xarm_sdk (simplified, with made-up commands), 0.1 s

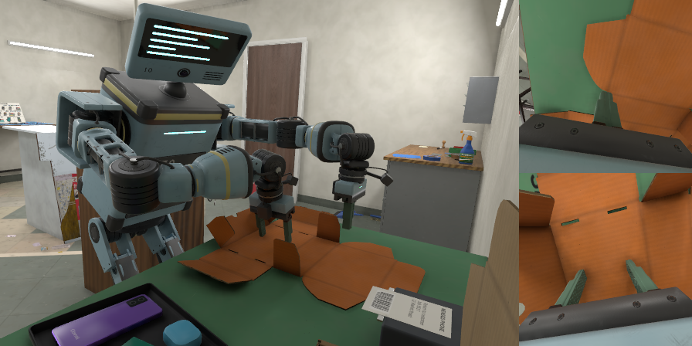R 510 7 17, -1 26 -96, 100 3 0, 72. L 671 109 61, 0 -1 -100, 2 -100 1, 0. Base. Camera 962 -710 358, -57 80 -20, 81 59 4
right.set_servo_cartesian([510.3, 7.3, 16.9, 179.9, -15.3, 91.7])
right.set_gripper_position(556)
left.set_servo_cartesian([671.1, 109.4, 61.2, 179.6, 0.2, 1.4])
left.set_gripper_position(0)
base.move(0.0, 0.0, 0.0)

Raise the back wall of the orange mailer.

right.set_servo_cartesian([509.4, 7.9, 8.1, 180.1, -15.3, 91.5])
right.set_gripper_position(558)
left.set_servo_cartesian([666.8, 109.6, 44.5, 179.6, 0.0, 1.4])
left.set_gripper_position(3)
base.move(0.0, 0.1, 0.0)
